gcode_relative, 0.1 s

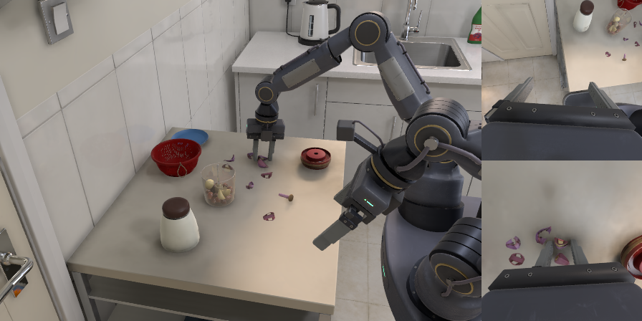R 537 -291 895, 8 3 -100, -95 -29 -9, 36. L 310 282 1151, 53 -12 -84, -21 -98 0, 110. Base. Camera 315 846 1610, 21 -82 -53, -97 -23 -3

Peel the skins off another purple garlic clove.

T1 G91 G1 X0.1 Y0.3 Z-0.1 A0.0 B-0.2 C0.1 S32.5
